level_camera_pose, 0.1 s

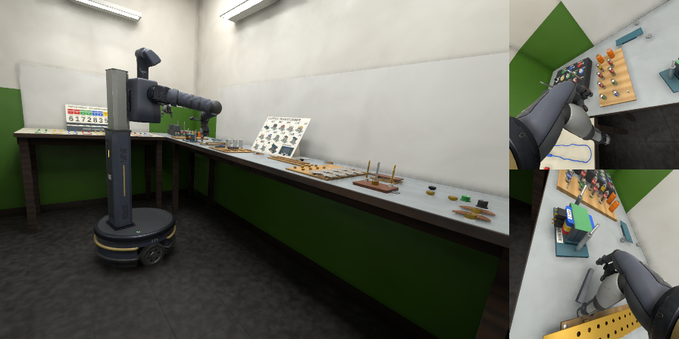R -432 168 2007, 0 100 2, -16 -1 99, 70, tips 15 -11 123, 15 103 124, 6 43 74, -10 40 66, -22 39 59. L -813 -2 2219, 0 100 0, -52 0 -85, 62, tips 15 5 125, 15 -99 126, 6 -44 74, -10 -40 66, -21 -39 60. Base. Camera 1025, 2 19 98, 100 -8 0
R392542752500600502484499599070t500500500i500500500m500500500r500500500l500500500 L297499805500600500448500415062t500500500i500500500m500500500r500500500l500500500 B500500500

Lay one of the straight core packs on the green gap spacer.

R392546752500600501484499599069i500502500 L297499805500600500448500415061
